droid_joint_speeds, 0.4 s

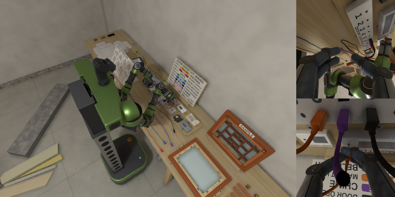R joints -34 27 84 -62 -104 -64, 653 -18 80, 58 -14 -80, 2 99 -16, 0, tips 0 -6 143, 12 -1 144, -12 15 147. L joints 22 13 116 66 -99 169, 503 203 163, -9 -64 -77, 84 -46 28, 22, tips 0 20 145, 12 -19 146, -12 -19 147. Torso joints 560. Base. Camera -101 -710 1360, 33 52 -79, 85 -53 0

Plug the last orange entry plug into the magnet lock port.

[0.00, -0.01, -0.07, 0.02, 0.04, 0.06, 1.00, 0.000, 0.000, 0.000, 0.000, -0.002, -0.001, 0.000, -0.003, 0.000, 0.00, 0.00, -0.01, 0.00, 0.00, 0.00, 0.83, 0.000, 0.000, 0.000, 0.000, 0.000, 0.000, 0.000, 0.000, 0.000, 0.000, 0.000, 0.000, 0.000]
